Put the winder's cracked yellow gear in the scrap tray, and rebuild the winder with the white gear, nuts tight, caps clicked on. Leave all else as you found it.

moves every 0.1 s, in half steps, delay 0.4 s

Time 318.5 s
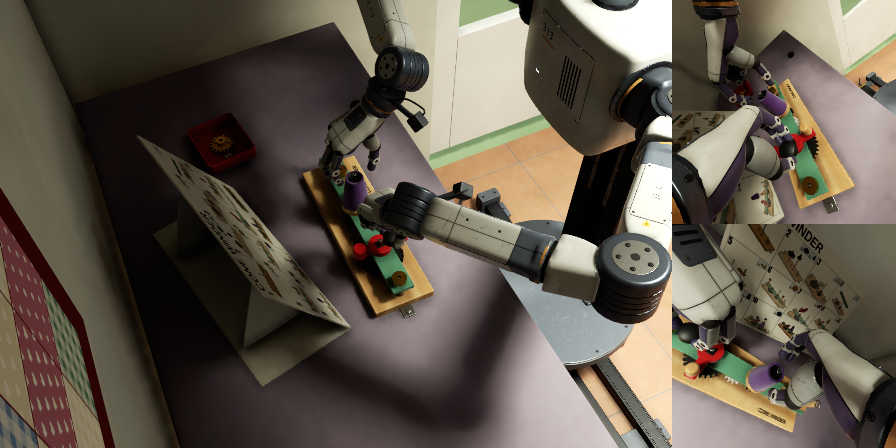C553 R495775492500600500408500461055t515512624i524581625m506582625r490541560l478540554e502704581 L508785462501600500539500408022t515474624i524438626m506436625r490457556l478458551e585731399

R503526606r500500502 L500512500e500504500
R503532606l501500501 L500510500e500502500
R502534604r500499501 L500508500
R502536602r500499501e549546606 L500510500
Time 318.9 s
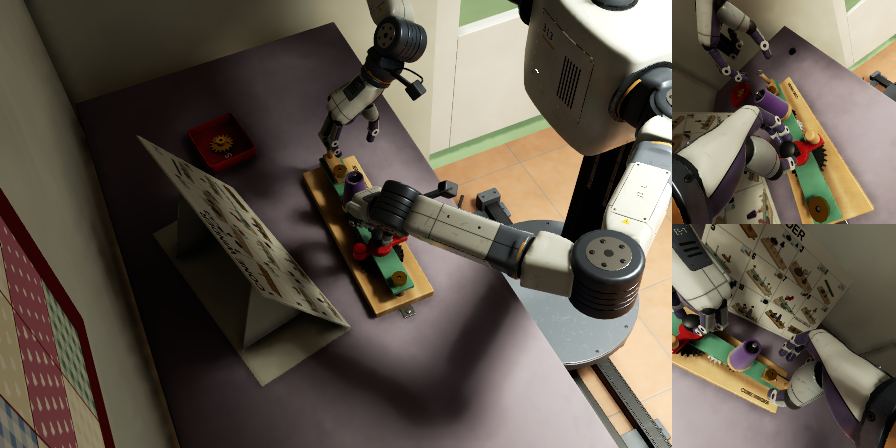C553 R495775511500600499408499461055t515512625i524582625m506581626r490541564l478540558e505705601 L506791464500600500539500408022t515474624i524438625m506436625r490457556l478458551e582734401

R502540602e559554605 L500508500
R502542597e568568601
R503546599e582582598 L500502500
R502548597e592584589
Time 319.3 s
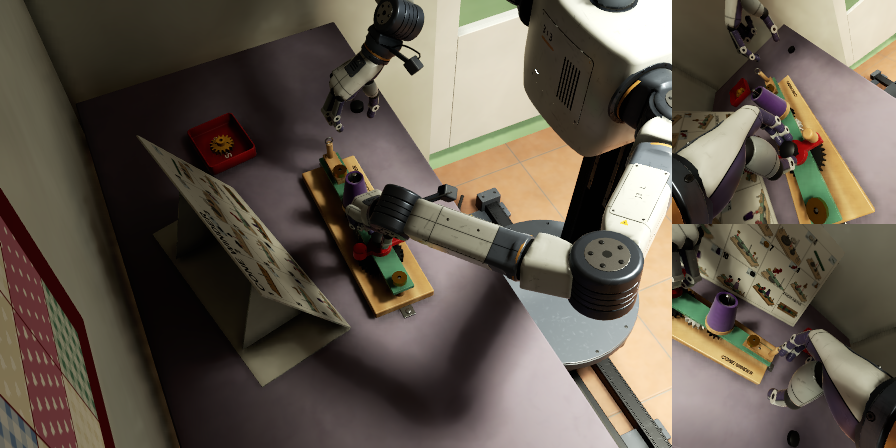C553 R495782533500600500408500461055t515512625i524582625m506581626r490540566l479540559e514715625 L506793465500600500539500408022t515474625i524438625m506436625r490457556l478458551e582734401

R502552596e604576579
R501556592
R501554573
R501550552
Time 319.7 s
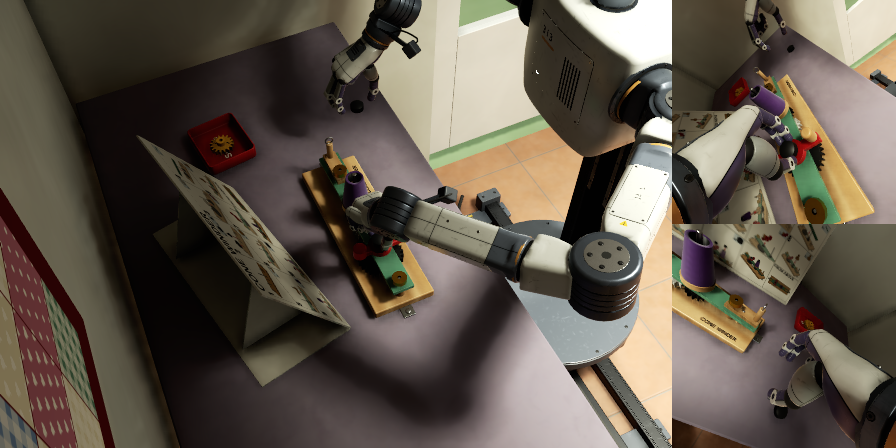C553 R496793556500600500408500461055t515512625i524582625m506581626r490540566l479540559e530731646 L506794465500600500539500408022t515475625i524438625m506436625r490457556l478458551e582734401

R500532527
hold
hold
hold
